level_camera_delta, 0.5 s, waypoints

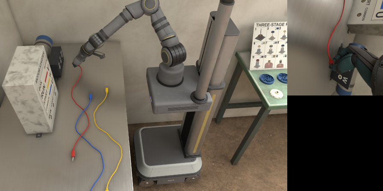R -333 901 1078, -35 74 57, -66 24 -72, 1, tips 13 30 104, 14 50 105, 5 38 52. Base. Camera 943, 3 73 69, 100 -4 0

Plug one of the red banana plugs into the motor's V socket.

R484480510513454490499t502521490i503478489m500499501 B500500500
